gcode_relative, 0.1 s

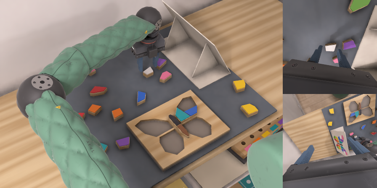R 666 -391 431, 0 0 -100, 0 100 0, 110. L 859 -121 53, 0 0 -100, -5 -100 0, 48. Camera -70 392 1092, 59 -31 -75, -46 -89 0

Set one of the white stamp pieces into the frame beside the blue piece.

T2 G91 G1 X-0.1 Y0.1 Z-3.0
